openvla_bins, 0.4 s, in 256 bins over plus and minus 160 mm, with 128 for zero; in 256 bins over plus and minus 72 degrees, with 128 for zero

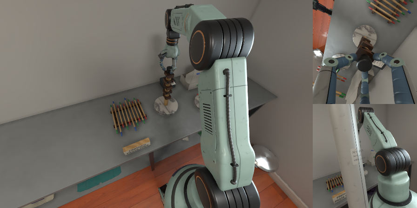R 80 -213 702, 0 64 77, -33 -72 60, 45, tips 0 -30 147, 27 16 147, -26 15 147. Base. Head -22 50. Camera 766, 0 -64 -77

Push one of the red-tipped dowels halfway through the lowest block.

94 119 104 127 121 122 22 128 137 124 117 122 123 139 121 123 128 128 128 128 128
